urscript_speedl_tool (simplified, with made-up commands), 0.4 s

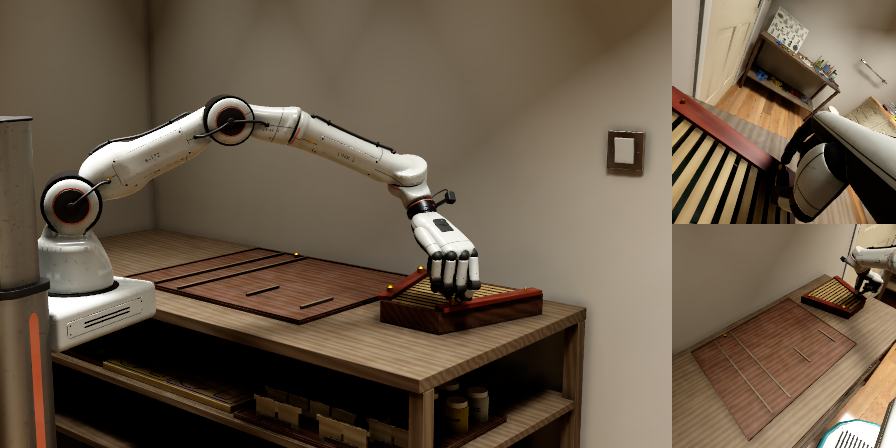R 247 527 1985, 0 100 -1, 56 -1 -83, 2, tips 24 49 155, 27 81 157, 9 63 91, -14 61 81, -31 59 74. Base. Camera 1414, 0 18 98, 100 0 0

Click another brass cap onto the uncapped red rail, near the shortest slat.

speedl(in_tool([-0.001, -0.001, 0.024, 0.00, 0.00, 0.00]), a=5)
rq_move(255)
set_thumb([0.000, 0.000, 0.000])
set_index([0.000, -0.002, 0.000])
set_middle([0.000, 0.003, -0.006])
set_ring([0.000, 0.000, 0.000])
set_little([-0.001, 0.003, -0.002])
set_base([0.000, 0.000, 0.000])
